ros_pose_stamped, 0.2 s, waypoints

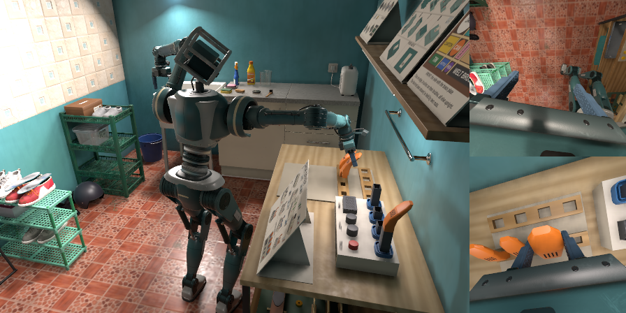R 336 -658 163, 10 -36 -93, -97 -26 0, 53. L 314 474 412, 0 0 -100, 0 -100 0, 110. Base. Camera -1168 -870 870, 78 45 -43, 49 -87 -3
right_pose: {position: {x: 0.3356, y: -0.6581, z: 0.1634}, orientation: {x: 0.780, y: -0.596, z: 0.152, w: 0.116}}
right_gripper: {position: 0.0529}
left_pose: {position: {x: 0.3141, y: 0.4743, z: 0.4117}, orientation: {x: -1.000, y: 0.001, z: 0.000, w: 0.001}}
left_gripper: {position: 0.1100}
base: {forward: 0.0000, left: 0.0000, turn_left: 0.000}

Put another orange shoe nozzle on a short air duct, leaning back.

right_pose: {position: {x: 0.3065, y: -0.6739, z: 0.1974}, orientation: {x: 0.780, y: -0.597, z: 0.151, w: 0.114}}
right_gripper: {position: 0.0430}
left_pose: {position: {x: 0.3138, y: 0.4744, z: 0.4119}, orientation: {x: -1.000, y: 0.001, z: 0.000, w: 0.001}}
base: {forward: -0.0001, left: 0.0000, turn_left: 0.000}
